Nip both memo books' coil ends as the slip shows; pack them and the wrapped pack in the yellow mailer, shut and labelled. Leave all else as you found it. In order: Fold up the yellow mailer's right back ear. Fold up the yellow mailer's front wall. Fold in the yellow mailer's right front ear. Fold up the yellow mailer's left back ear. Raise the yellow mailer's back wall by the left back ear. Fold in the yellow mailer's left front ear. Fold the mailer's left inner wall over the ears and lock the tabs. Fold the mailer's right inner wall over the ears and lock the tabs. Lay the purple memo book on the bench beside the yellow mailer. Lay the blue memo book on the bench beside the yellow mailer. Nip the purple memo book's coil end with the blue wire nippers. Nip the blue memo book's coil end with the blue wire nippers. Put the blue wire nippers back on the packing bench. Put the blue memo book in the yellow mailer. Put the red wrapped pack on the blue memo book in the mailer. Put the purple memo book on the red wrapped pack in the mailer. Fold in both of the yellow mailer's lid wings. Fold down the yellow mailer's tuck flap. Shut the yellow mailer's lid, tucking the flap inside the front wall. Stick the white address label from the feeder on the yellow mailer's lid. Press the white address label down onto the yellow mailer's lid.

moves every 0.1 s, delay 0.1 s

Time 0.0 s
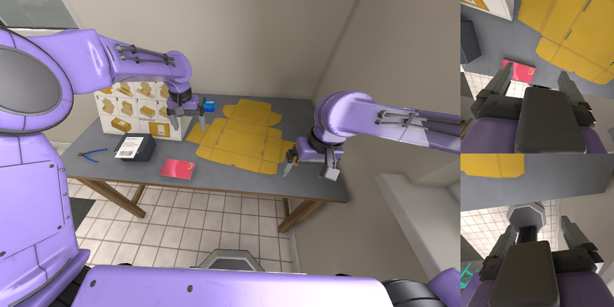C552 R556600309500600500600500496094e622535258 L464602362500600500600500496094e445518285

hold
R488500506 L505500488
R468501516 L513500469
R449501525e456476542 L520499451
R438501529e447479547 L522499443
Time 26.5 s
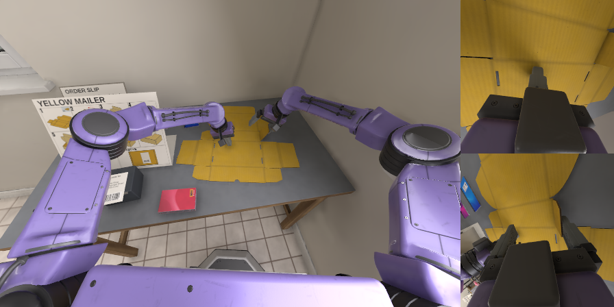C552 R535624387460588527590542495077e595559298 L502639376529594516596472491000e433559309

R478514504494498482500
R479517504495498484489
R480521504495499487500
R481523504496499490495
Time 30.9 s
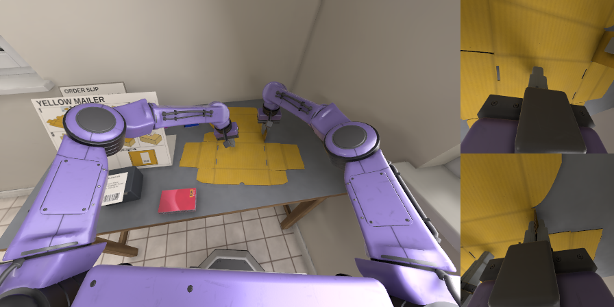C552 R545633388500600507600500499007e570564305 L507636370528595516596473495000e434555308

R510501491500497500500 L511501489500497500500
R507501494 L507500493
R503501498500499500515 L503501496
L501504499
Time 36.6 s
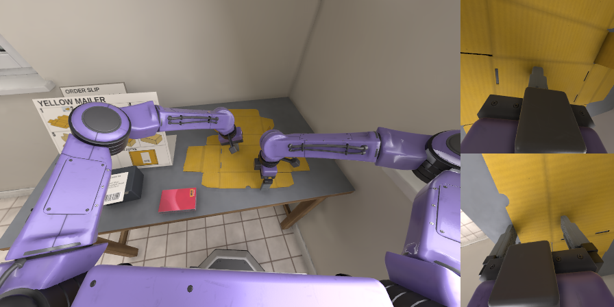C551 R535640329500600505499495600093e606557292 L511639368528594518596472498000e437554309

R500498506
R500493506
R500488507
R500483508
R499481509
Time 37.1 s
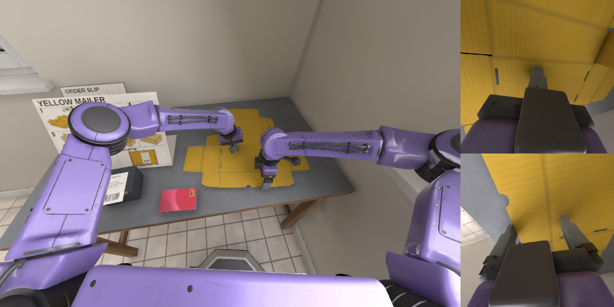C551 R536638329500600505499495600093e606555291 L511639368528594518596472498000e436554309

R499481511
R499482512 L500512499
R500486509
R500492501502500500500
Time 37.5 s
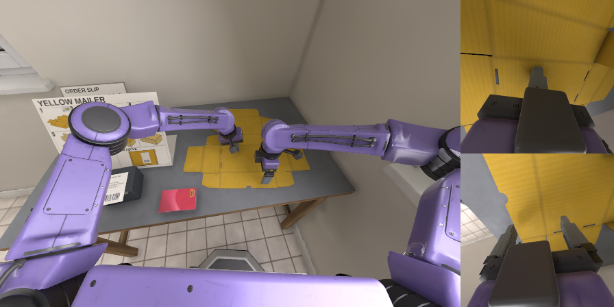C552 R535631332500600506499494600092e606552290 L511639368528594518596472498000e437554309

R501502491505500500500e508501494
R501514485510500500500
R501521486513500500500
R500518491510500500500
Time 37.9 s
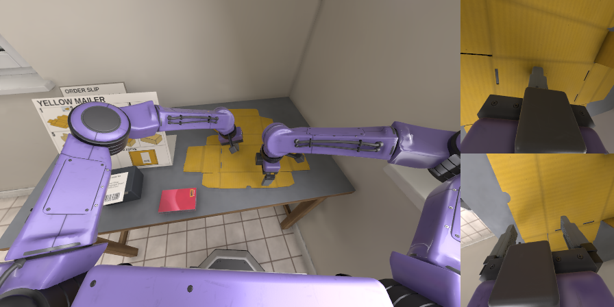C552 R536632329500599514499486599092e608552288 L511639368528594518596472498000e437554309

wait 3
R500501502500500500500
hold
hold
R501505501496500500500 L500514499
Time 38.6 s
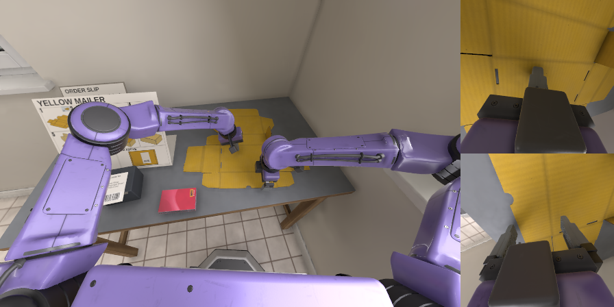C552 R535635327500598521499479598092e609553288 L511639368528594518596472498000e436554308

R501508501491499500500 L500515499
R502511502488499500500 L500516499
R501511503488499500500
R501511503491500500500
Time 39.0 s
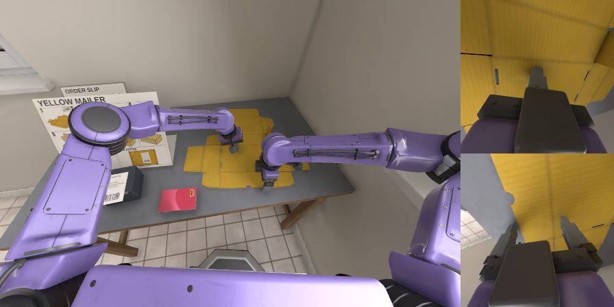C551 R536637327500599512499488599092e608554289 L511639368528594518596472498000e437554309

R501510502
hold
hold
hold
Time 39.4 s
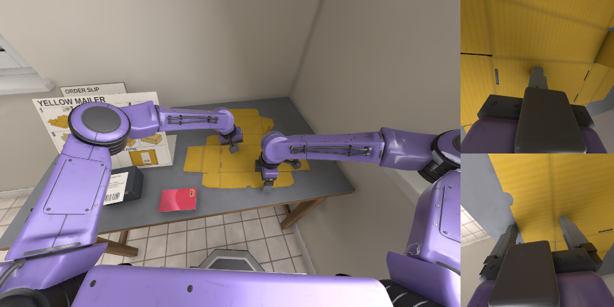C551 R536640327500600506499494600092e607555291 L511639368528594518596472498000e437554309

R500502505
R500501508
R500502510
R499502510e500506502
Re501505501
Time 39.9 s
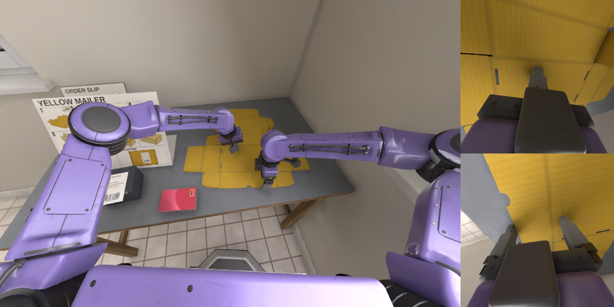C551 R536640329500600506499494600092e606555291 L511639368528594518596472498000e437554309

hold
hold
R500502506
R500501507
R500498508
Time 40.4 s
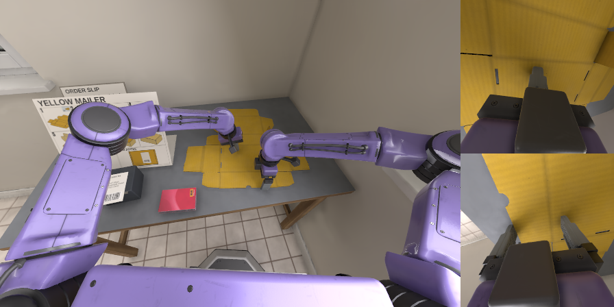C551 R536640329500600505498495600093e606556292 L511639368528594518596472498000e436554309

R500493508
R500487508
R500484509
R499482511
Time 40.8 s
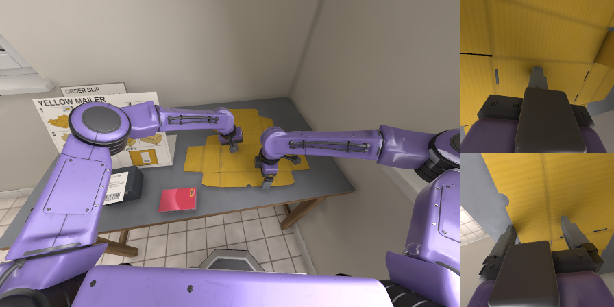C551 R536637330500600505498495600094e606556291 L511639368528594518596472498000e437554309

R499482513
R499481515
R499484514
R500492506504501501500
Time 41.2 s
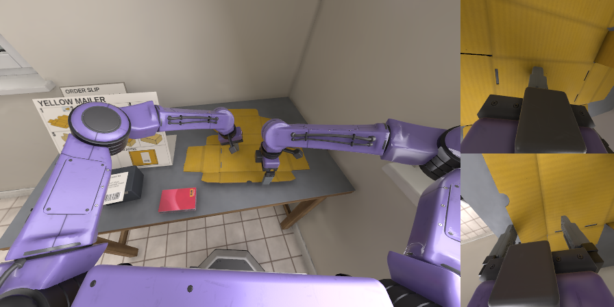C551 R536631332500600505498495600094e606552291 L511639368528594519596472498000e436554309

R500503495506501500500
R501515487511501500500e513504492
R501521487513500500500
R500518492511500500500
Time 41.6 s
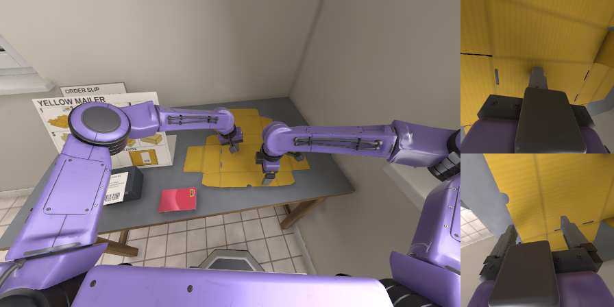C551 R536632330500599514499486599092e607551289 L511639368528594518596472498000e436554309

R500510497
hold
hold
hold
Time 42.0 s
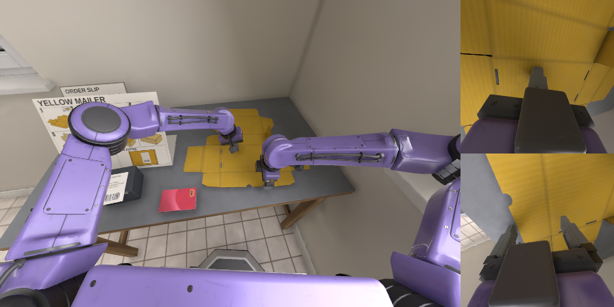C551 R536635328500598521499479598092e609553288 L511639368528594518596472498000e437554309

R501505503504499500500 L500515499
R501507505509499501500
R501507507510499501500
R500501510509499501500 L500514499
R500492511508499503500
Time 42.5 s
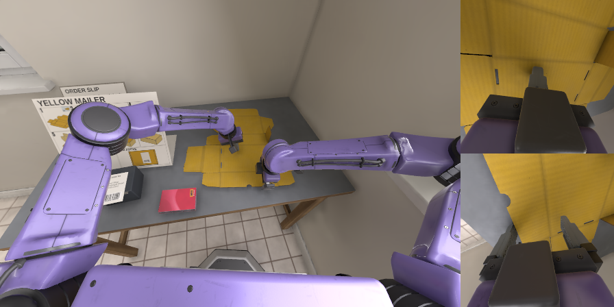C551 R536636329499596529498471596092e610554287 L511639368528594518596472498000e437554309

R500485511510498506500
R500478513513497509500
R500476515514496510500e526509477
R501478519513495510500e523511478
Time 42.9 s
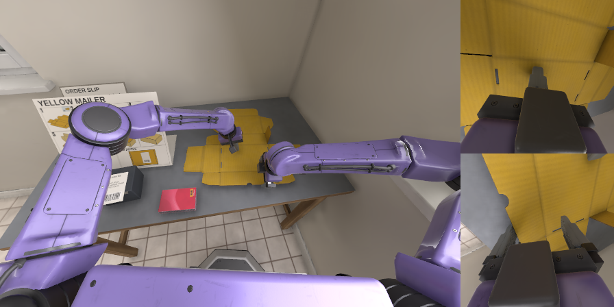C551 R536632331494592538498462592094e614554284 L511639368528594518596472498000e437554309

R501480521510495510500
R500484524506495510500
R500487526503496509500
R500490531501498505500
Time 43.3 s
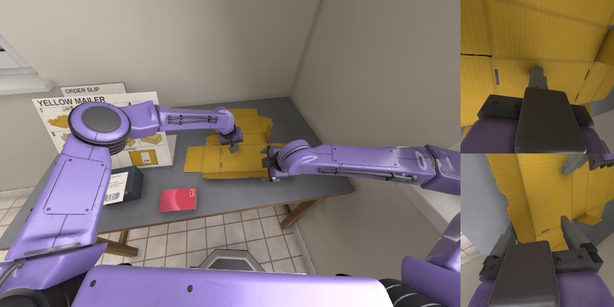C551 R536625335480586547498451587093e621556277 L511639368528594518596472498000e437554309

R500493535499500501476
R500502535500501499500
R500511533502501499467
R500516522502500500500
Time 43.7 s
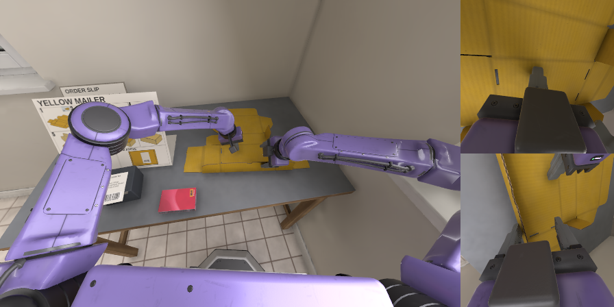C551 R536622345477585547498452588069e619556279 L511639368528594518596472498000e437554309

R501516514e498510506
R501514506
R501513504
R500510503
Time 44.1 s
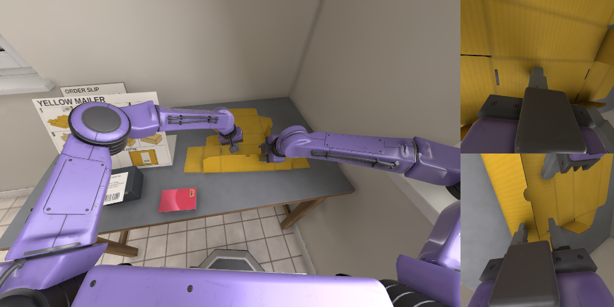C552 R536627350477585548498450587045e618558281 L511639368528594518596472498000e437554309

R501506501499501500497
R506497492497507502500
R512489481494513504494
R516483473492518505500
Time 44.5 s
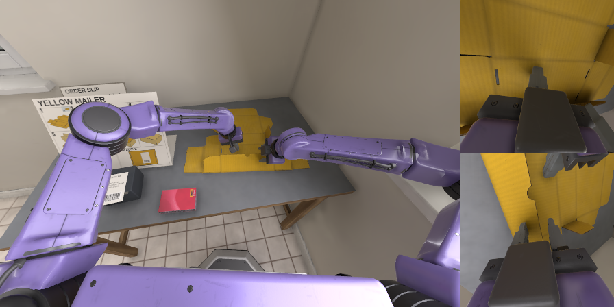C552 R536628349477585548500451587042e618559281 L511639368528594518596472498000e437554309

R518481469490519506495
R518482468489518507500
R518484467488517509490
R518489467487517509500
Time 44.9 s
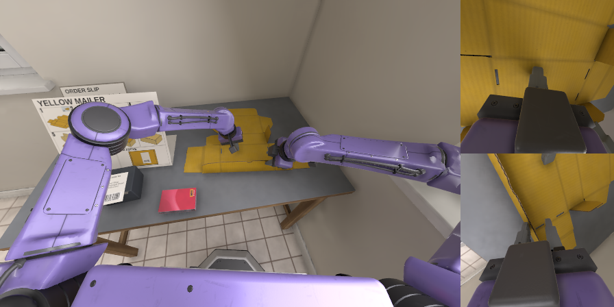C552 R542621339481588544521460589033e623556274 L511639368528594518596472498000e437554309

R519494469486517509487e516507472
R520502473485517507500e514510476
R522508477484516506490
R523514482484516506500
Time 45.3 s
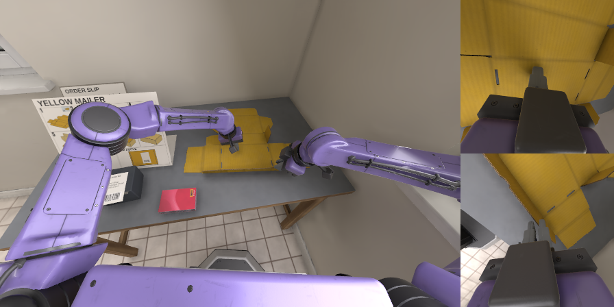C552 R548618328479591535542477587010e629557264 L511639368528594518596472498000e437554309

R522517486485517505500
R521522492486518505500
R520524498488519504500
R518524508489519504500
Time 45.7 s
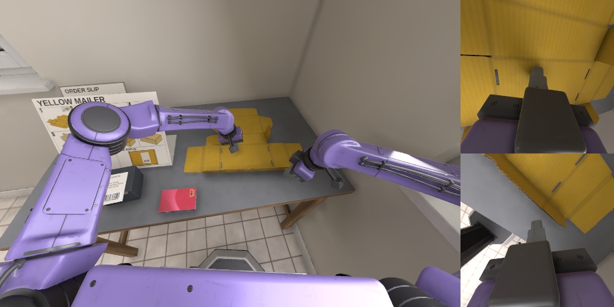C552 R556623322479595523560494580000e632561258 L511639368528594518596472498000e436554309

R516520517491518503500
R512513529493517503500
R508507539495516503500
R503503545495516503500e485490530
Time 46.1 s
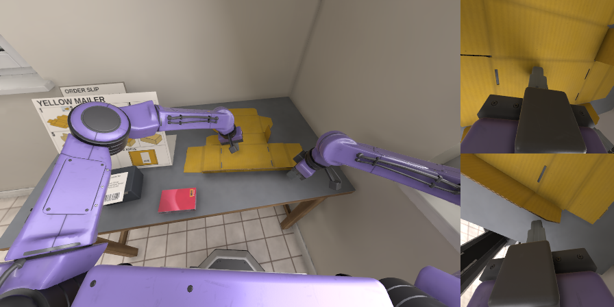C552 R561630326479596517576505565000e632562260 L511639368528594518596472498000e436554309

R498503545494516502500e480492536
R490504542492517502500
R481506537490518502500
R472508530489519502500
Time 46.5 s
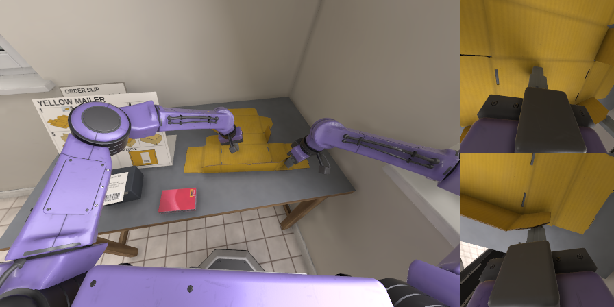C552 R561631341479597514586512549000e625559271 L511639368528594518596472498000e436554309

R465509522488519501500
R461510510488519501500
R459510499488519501500e470496527
R462508489489519501500
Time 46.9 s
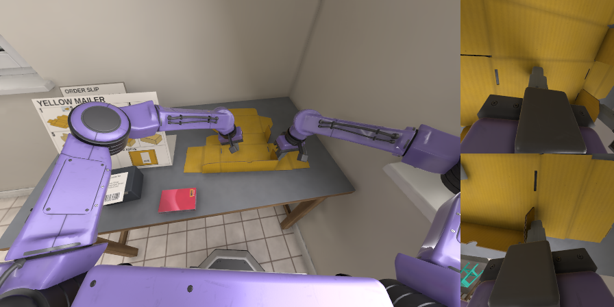C552 R550633348480598504595519526000e613555285 L511639368528594518596472498000e437554308

R466506486491519500500
R469503494498513499500
R470500508506507498500 L500513498
R475499528513502499500 L500505498
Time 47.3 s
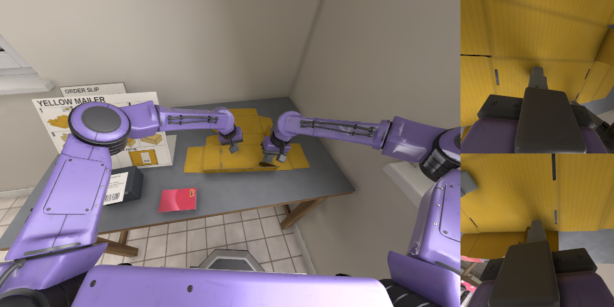C552 R538635344480598498598520503000e606553290 L511639368528594518596472498000e437554309

R481500543516500501500e485504511 L497495499499501501524
R488503551516499504500 L483486504499501502500
R493505549515499504500 L466479511498500503540
R496512535511499503500 L452484519495499506529e482500498
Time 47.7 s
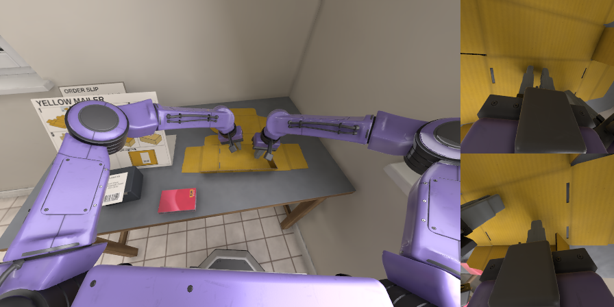C552 R531635355480597514598520505000e599553294 L510637367527595517596473497024e435553307

R498518519 L447492524491499510540e494510502
R500517506 L447500527489499514529e508519506
R502510502 L451504527488499515510
L461508522490499512500
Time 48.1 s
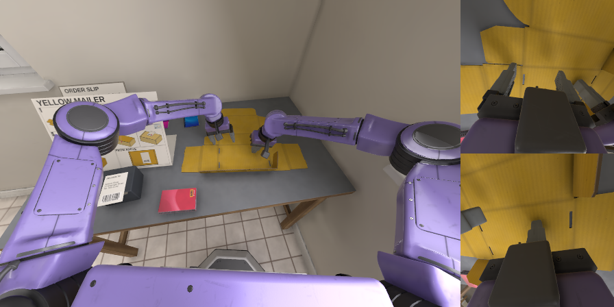C552 R529639364477595523597522507000e598556296 L493633375518598510598482500082e432554308

R502508501500500500500 L472513516493499508500
L485518509496500505500
L494519504
L498515502
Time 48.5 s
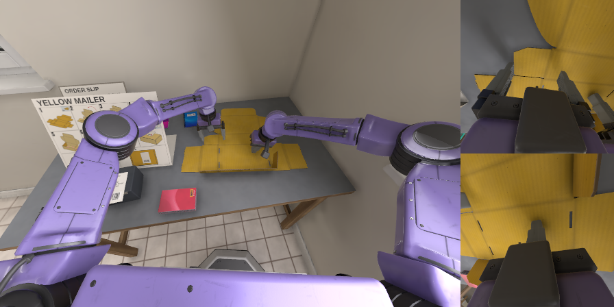C552 R529639364477594523597522507000e598556296 L482636381507600500600493502092e438561310

hold
hold
hold
hold
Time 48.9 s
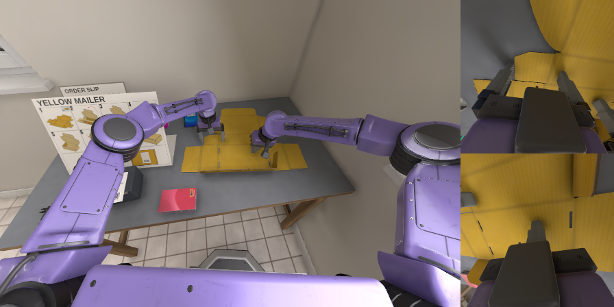C552 R529639364476594523597522507000e598556296 L481639381506600500600494502092e439563310

hold
L501503502
L501504502
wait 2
R502511501 L499503502500499499500
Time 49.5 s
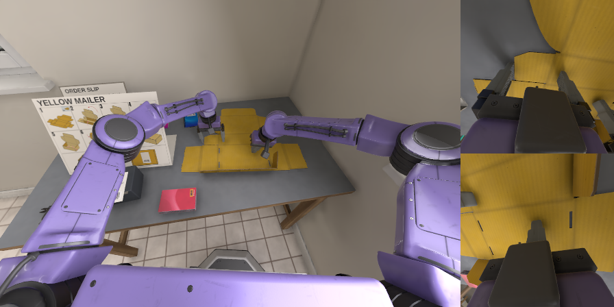C552 R529639365476594524597522507000e598556297 L481639381505600500600495502092e439563311

R502514501 L499502502
L501502502
L503503502
L504503502
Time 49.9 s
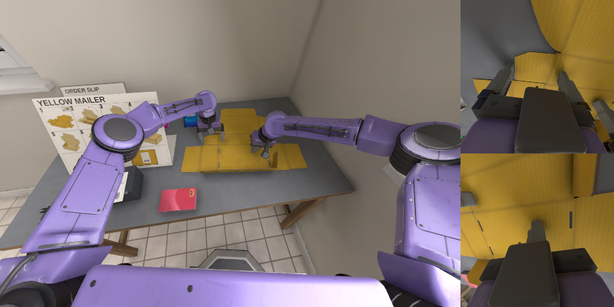C551 R529639365476594524597523508000e598556297 L481639381506600500600494503092e439563311

L504503502
hold
hold
L504503503
L505502503
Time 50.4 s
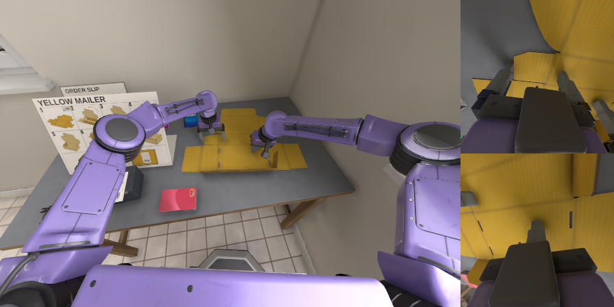C551 R529639365476594524597522507000e598556297 L482639381505600500600495503092e440563311

L505499503
L505494502
R502514501 L506489502
L507485502
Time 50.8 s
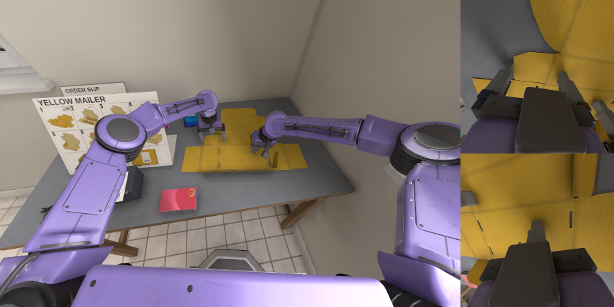C551 R530639365477594524597522507000e598556297 L482639381505600500600495503093e441563311

L509484502
L511483502
L512485502
L512487502
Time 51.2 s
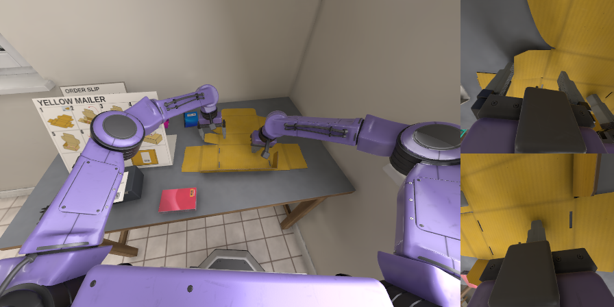C551 R530639365477594524597522507000e598556297 L483633381505600500600495503093e441560310

L504494502504500496500
L495503502507499494500e469489496
L488515502511498489500
L487520502511498486500
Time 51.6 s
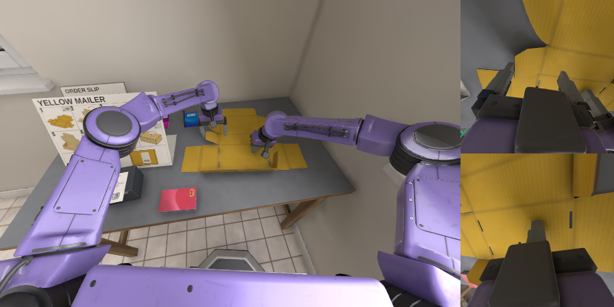C551 R529639365476594524597523507000e597556297 L484630381507600504600493503092e438557310

L491517502508499488500
hold
L500504502
hold
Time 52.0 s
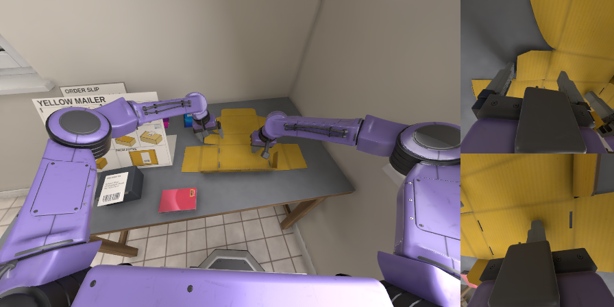C551 R529639365476594524597523508000e598557297 L481635381520597515598479503092e426556308

hold
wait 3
L500502503
hold
hold
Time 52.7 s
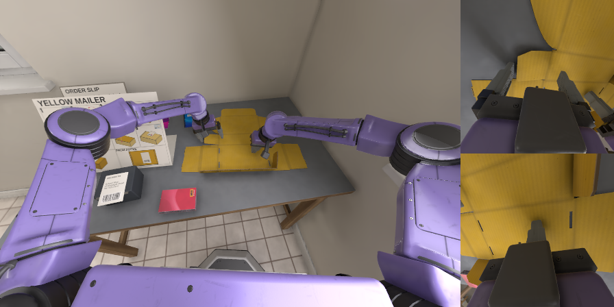C551 R529639365476594524597523507000e598557297 L480635381520597515598479503092e425557308

hold
L501504503502500495500
L501506503504499491500
L504506503503499489500
L507502503502499491500
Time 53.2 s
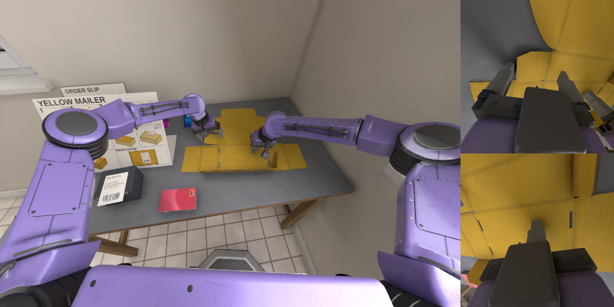C551 R529639365476594524597523507000e597557297 L481636382524596517597475503092e423557307

L509495503501500491500
L511489502502500490500
L509482503503499487500
L511478502505498486500
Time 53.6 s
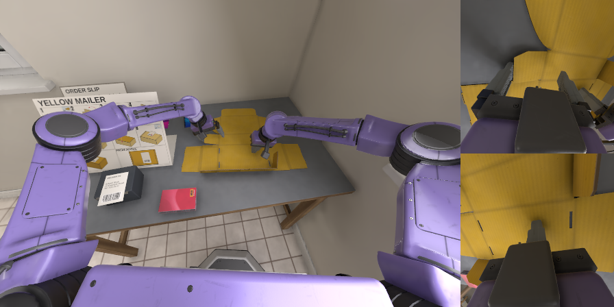C551 R529639365476594524597523507000e598556297 L482634382534592519594465503093e419558306

L512480502505497488500
L515482503505497491500
L517486503504498495500e498496498
L519491503503499499500e506495501
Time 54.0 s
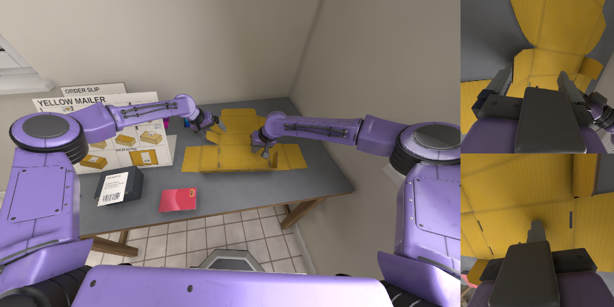C551 R529639365476594524597523507000e598557297 L486627382546585526588452503092e414556304

L520497503499500505500e520494506
L521502504496501512483e535492510
L522506504494502517500
L522510504494502519469
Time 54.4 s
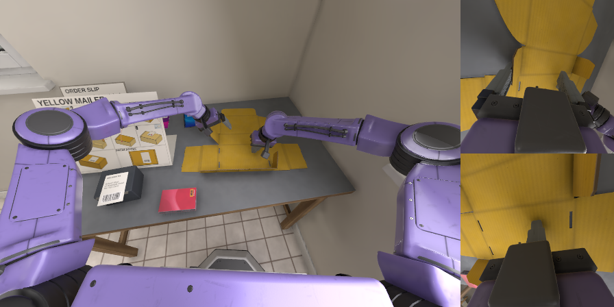C551 R529639365476594524597522507000e598556297 L493624382543586527589455503090e419554305

L522515504495502518500
L521518504495502516489
L521522504495501513500
L520524504496501509495
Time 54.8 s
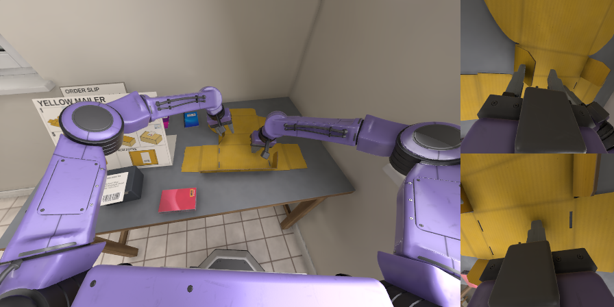C551 R529639365476594524597523507000e598557297 L500627383524595520597475503048e436554309

L517525504496500507500
L512524504497501505500
L507518503
hold
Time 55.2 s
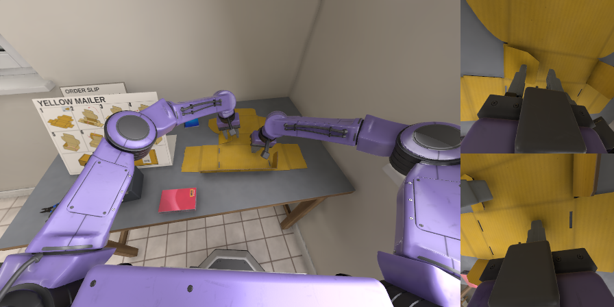C551 R529639365476594524597523507000e598557297 L505635383515598515599484503043e449561310

hold
L501503503500500500497
hold
L500501502
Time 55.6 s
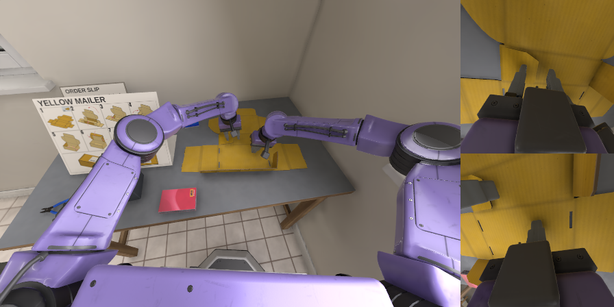C551 R529639365476594524597523507000e598557297 L506637383514598515599486503041e451563310

L493491502501499497500
L485480501503499494500
L477475501504499492500e455474497
L472480501503499494497e457481496
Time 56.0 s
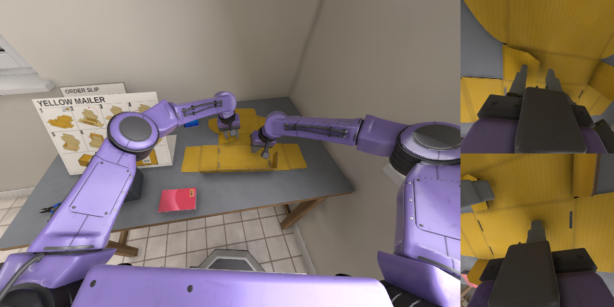C551 R529639365476594524597523507000e597557297 L504634383516597516599483503040e447560310

L471494505498500502500
L471507509494500510500
L473516512490501517500
L474518511489501518500
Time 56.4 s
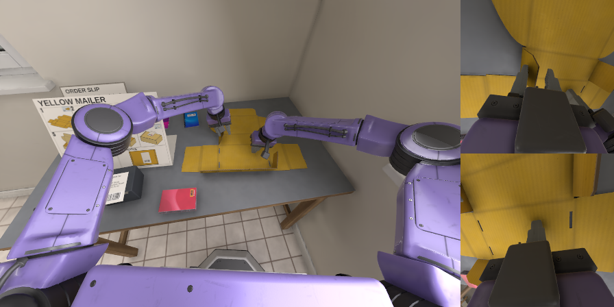C551 R530639365476594524597522508000e598557297 L495629384517597517598482504037e438556309

L482513508492501514500
hold
hold
L500503502500500501483
